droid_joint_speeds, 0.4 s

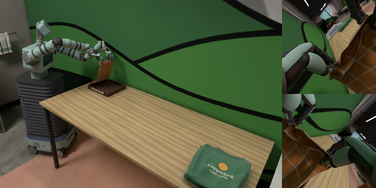R joints 129 26 -112 78 -135 78 -98, 645 7 295, 37 -9 -92, 90 -22 38, 0, tips 14 32 105, 17 46 104, 5 43 106. L joints 70 19 0 72 63 -87 14, 708 119 288, 32 -20 -92, -79 48 -38, 0, tips 13 -29 105, 18 -41 105, 3 -38 105. Torso joints 230. Base. Camera 1324 -1960 1020, -13 88 -45, 99 16 3

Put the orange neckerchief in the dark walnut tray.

[-0.09, -0.05, -0.10, -0.02, -0.23, -0.05, 0.20, 1.00, 0.000, 0.000, 0.000, 0.000, 0.000, 0.000, 0.000, 0.000, 0.000, -0.06, -0.06, -0.01, -0.10, -0.13, 0.35, -0.22, 1.00, 0.000, 0.000, 0.000, 0.000, 0.000, 0.000, 0.000, 0.000, 0.000, 0.000, 0.000, 0.000, 0.000]
